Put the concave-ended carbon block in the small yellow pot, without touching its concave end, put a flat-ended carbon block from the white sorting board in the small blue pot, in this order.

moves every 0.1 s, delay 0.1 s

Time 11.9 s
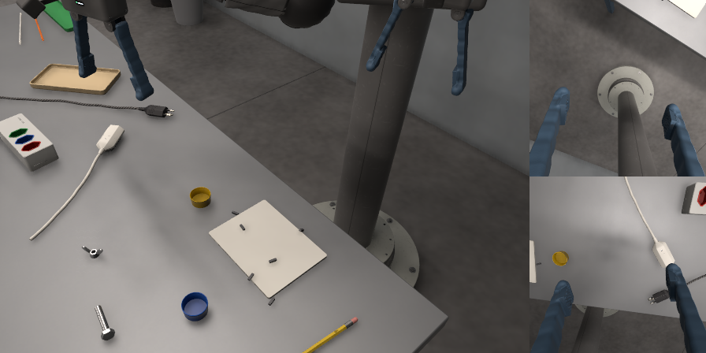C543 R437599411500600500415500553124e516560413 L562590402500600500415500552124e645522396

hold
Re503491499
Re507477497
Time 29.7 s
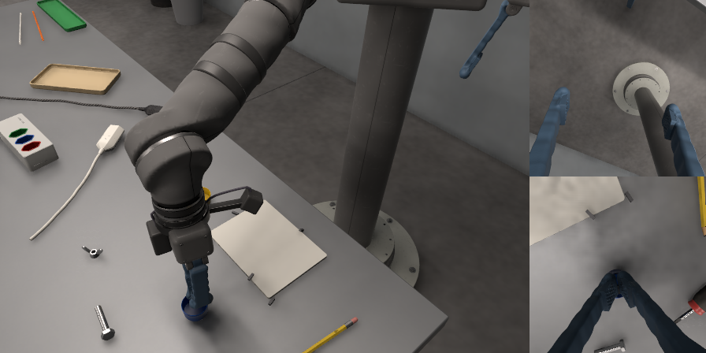C543 R477643333505599487541486410001e511554413 L599590397500600500415500552124e682522406

hold
hold
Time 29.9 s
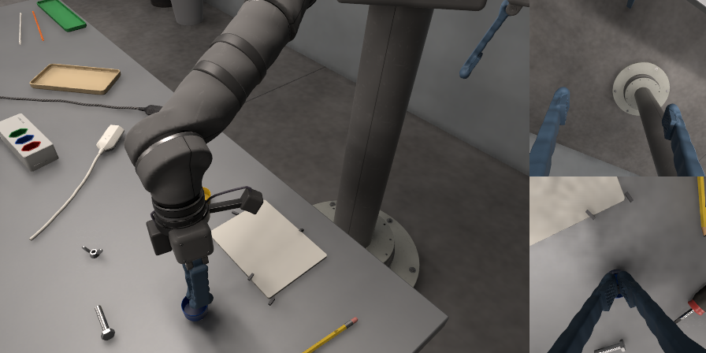C543 R477643333505599487541486410009e511554413 L599590397500600500415500552124e682522406

hold
R500499500
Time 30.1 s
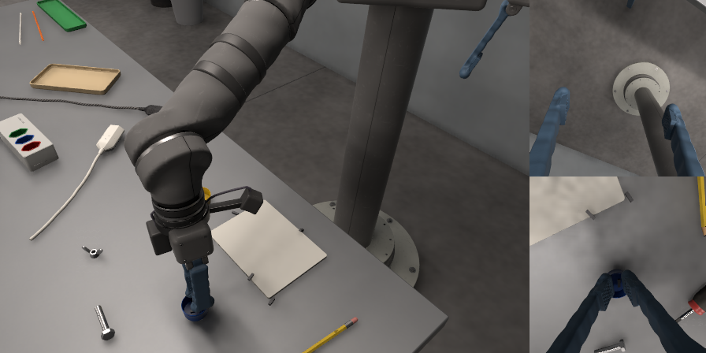C543 R477643333505599487541486410012e511554413 L599590397500600500415500552124e682522406

R500494500
R500488500
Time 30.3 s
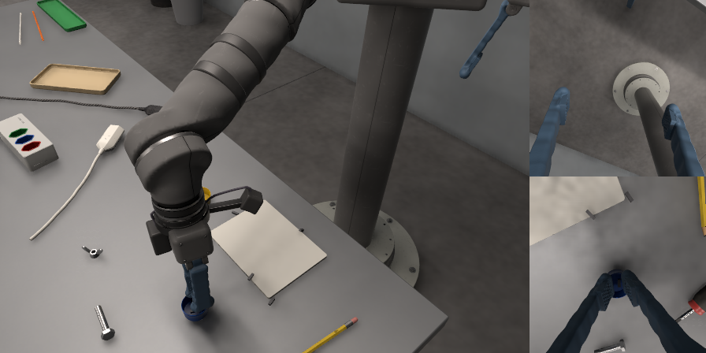C543 R477643333505599487541486410012e511554413 L599590397500600500415500552124e682522406

R500481499
R500478500
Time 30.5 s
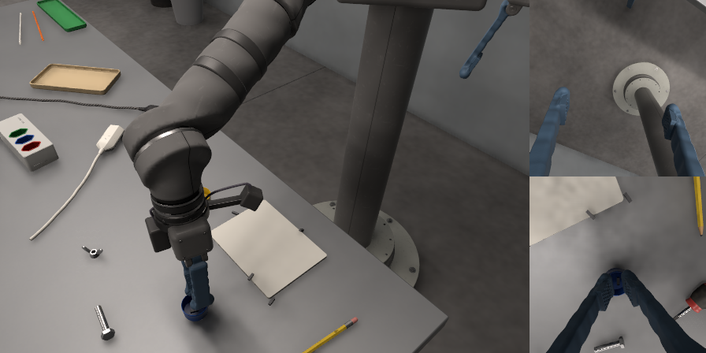C543 R477641333505599487541486410012e511552413 L599590397500600500415500552124e682522406

R500483500
hold
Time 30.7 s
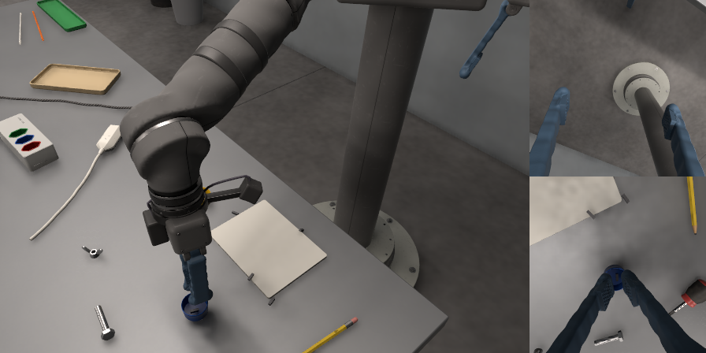C543 R477637333505599487541486410012e512550412 L599590397500600500415500552124e682522406

hold
R500498500
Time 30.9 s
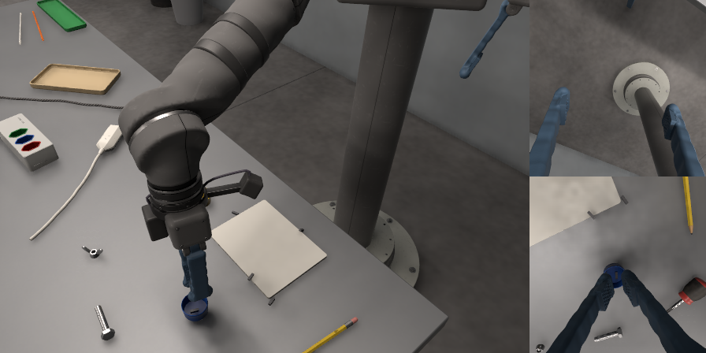C543 R477636333505599487541486410012e513548412 L599590397500600500415500552124e682522406

hold
hold
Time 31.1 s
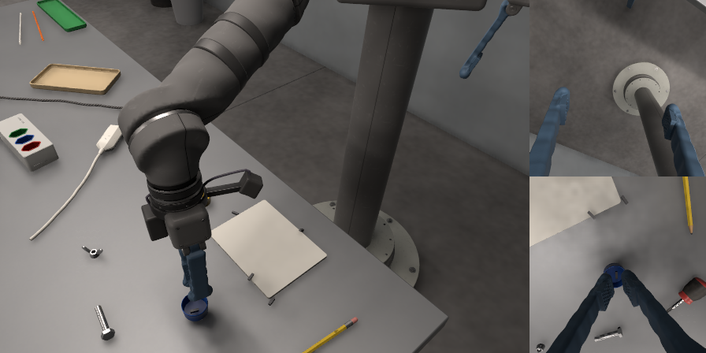C543 R477635333505599487541486410012e513548412 L599590397500600500415500552124e682522406

R500491501500500500540
R501480505500500500540
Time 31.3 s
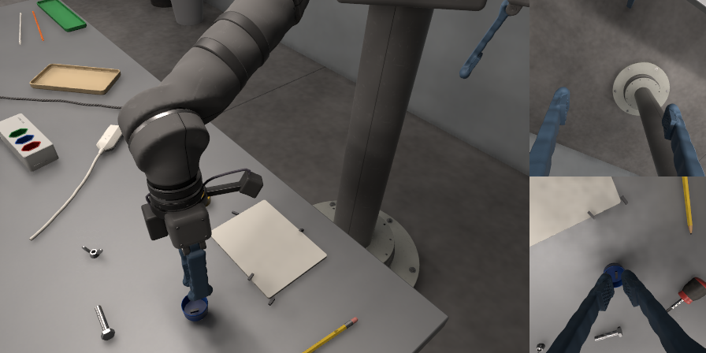C543 R477635333505599487541486410012e513548412 L599590397500600500415500552124e682522406

R505464517500500500540
R508454529500500500540
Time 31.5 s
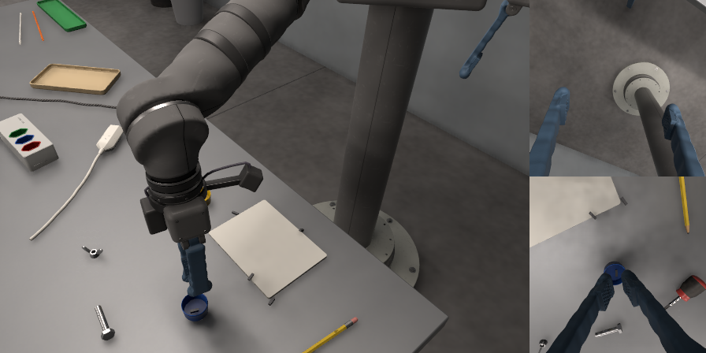C543 R478632334505599487541486410012e514546412 L599590397500600500415500552124e682522406

R510457534500500500540
R508468531501500500540
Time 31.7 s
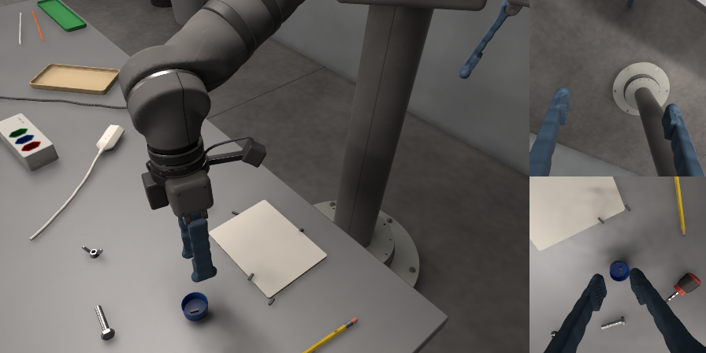C543 R479624339505599486541485410047e521538412 L599590397500600500415500552124e682522406

R505483521501500500540
R503492511501500500540
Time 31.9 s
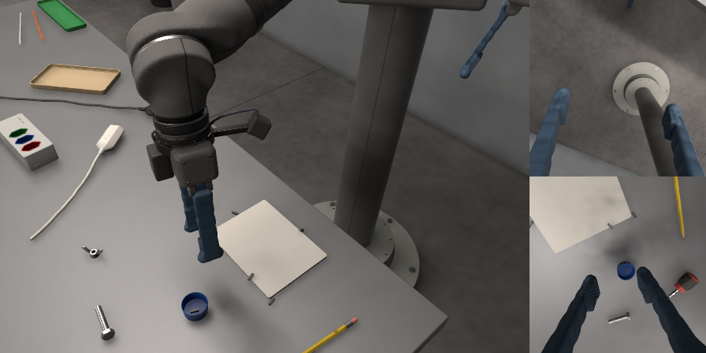C543 R480619344505599486541485410052e528531413 L599590397500600500415500552124e682522406

R501498505501500500540
R501499501501500500540
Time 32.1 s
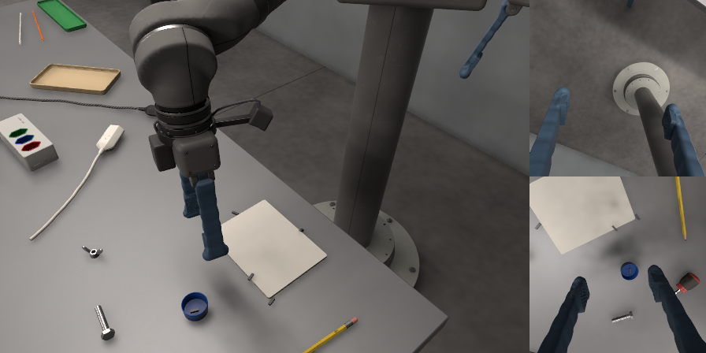C543 R480618345505599486541485410092e530528414 L599590397500600500415500552124e682522406

R500500501501500500532
hold
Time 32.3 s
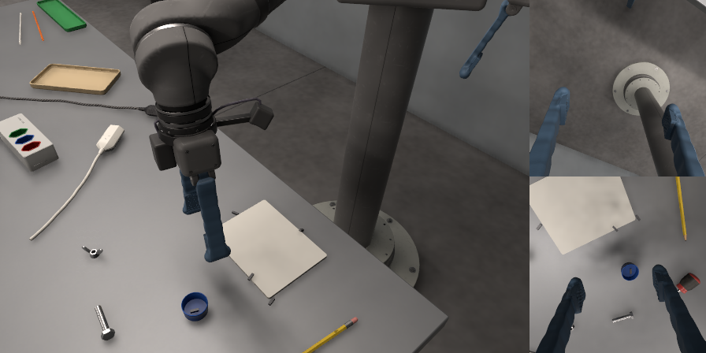C543 R481618345505599487541486410092e530528414 L599590397500600500415500552124e682522406

hold
R500500500
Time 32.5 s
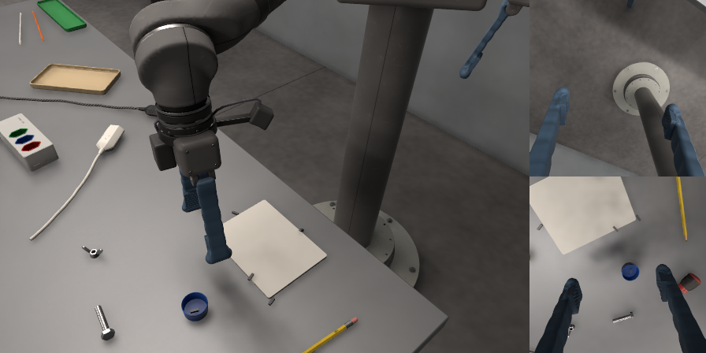C543 R481618346505599487541486410113e530528414 L599590397500600500415500552124e682522406

hold
hold
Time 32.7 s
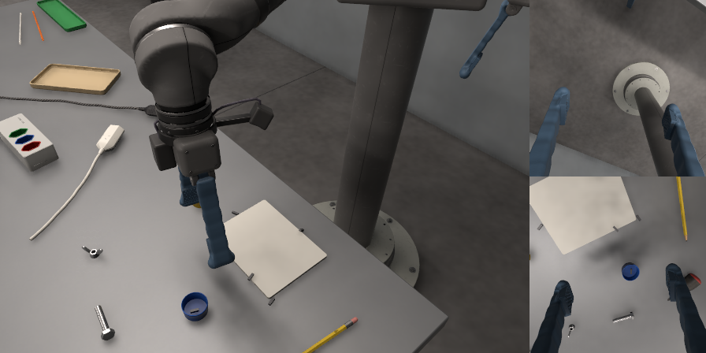C543 R481618346505599487541486410124e530528414 L599590397500600500415500552124e682522406

hold
hold
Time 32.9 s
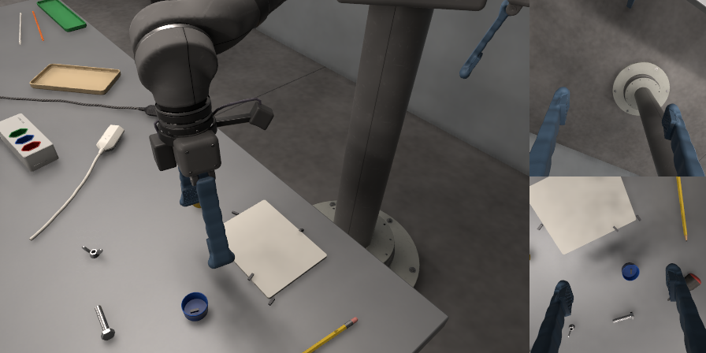C543 R481618346505599487541486410124e530528414 L599590397500600500415500552124e682522406

hold
hold
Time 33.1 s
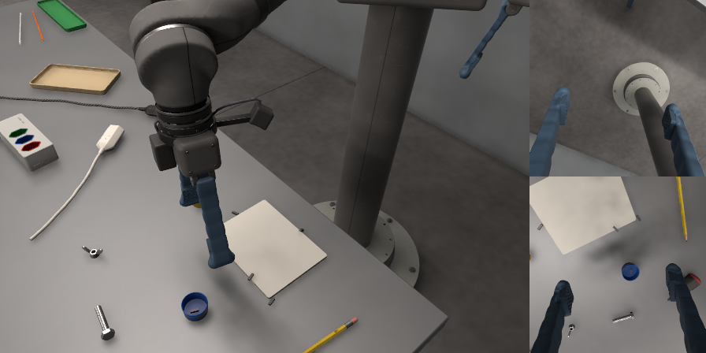C543 R481618346505599487541486410124e530528414 L599590397500600500415500552124e682522406

hold
hold
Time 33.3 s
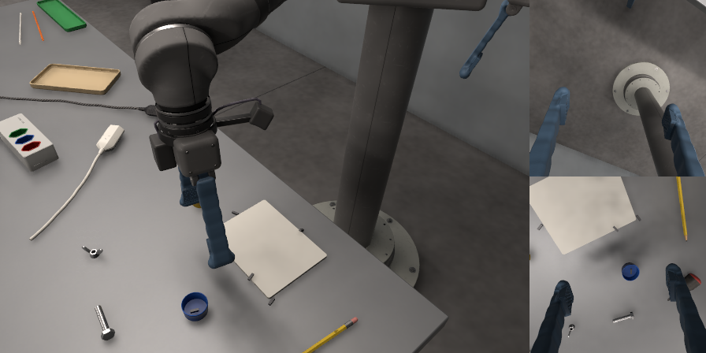C543 R481618345505599487541486410124e530528414 L599590397500600500415500552124e682522406

done
